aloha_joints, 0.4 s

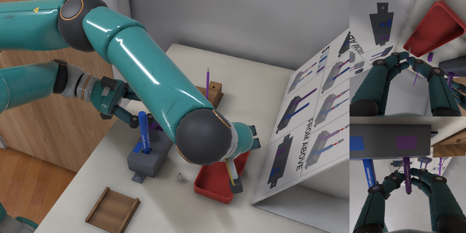R joints 143 -18 -107 63 46 -83 31, 496 313 81, 96 12 -25, -12 99 0, 7, tips 0 -13 145, 12 12 146, -12 12 146. L joints 128 39 -103 50 -99 102 -119, 678 274 107, 7 65 -76, -86 -34 -37, 0, tips 0 8 145, 12 -6 147, -12 -3 145. Torso joints 380. Camera 756 -166 638, -29 63 -72, 92 39 -3
[2.243, 0.676, -1.804, 0.865, -1.724, 1.777, -2.079, 0.00, 0.000, 0.008, 0.145, 0.012, -0.006, 0.147, -0.012, -0.003, 0.145, 2.496, -0.307, -1.864, 1.100, 0.811, -1.449, 0.539, 0.06, 0.000, -0.013, 0.145, 0.012, 0.012, 0.146, -0.012, 0.012, 0.146, 0.380]

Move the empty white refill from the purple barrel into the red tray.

[2.215, 0.645, -1.799, 0.892, -1.719, 1.770, -2.012, 0.00, 0.000, 0.006, 0.144, 0.012, -0.002, 0.145, -0.012, -0.003, 0.145, 2.490, -0.309, -1.868, 1.083, 0.806, -1.436, 0.534, 0.00, 0.000, 0.003, 0.138, 0.012, 0.003, 0.143, -0.012, -0.001, 0.140, 0.380]
